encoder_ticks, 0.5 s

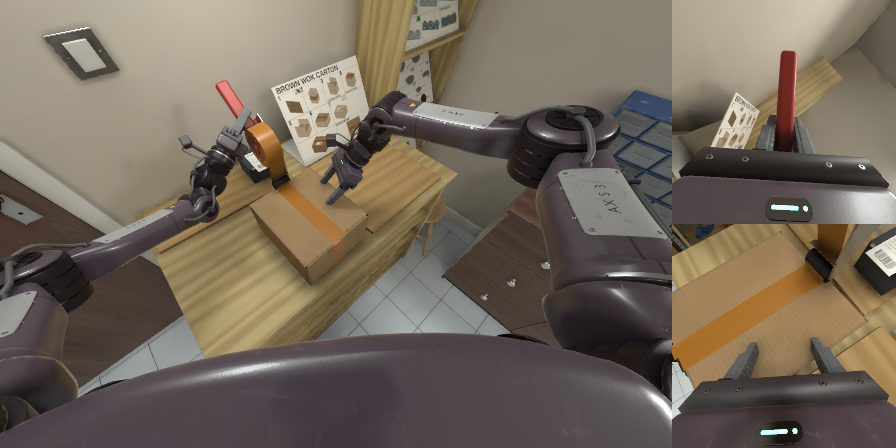R joints 91 26 -106 68 -51 34 45, 585 -29 950, -7 59 -81, 99 12 0, 75. L joints 58 43 -85 70 43 12 129, 741 181 1106, 81 -47 35, -55 -40 73, 22. Torso joints 755. Base. Head -6 56. Camera 124 -7 1454, 55 -6 -83, -10 -99 0
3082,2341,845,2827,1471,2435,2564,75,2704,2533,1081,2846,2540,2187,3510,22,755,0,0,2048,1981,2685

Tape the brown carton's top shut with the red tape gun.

3076,2338,844,2827,1475,2426,2566,75,2698,2489,1130,2728,2468,2224,3618,0,754,0,0,2048,1979,2685
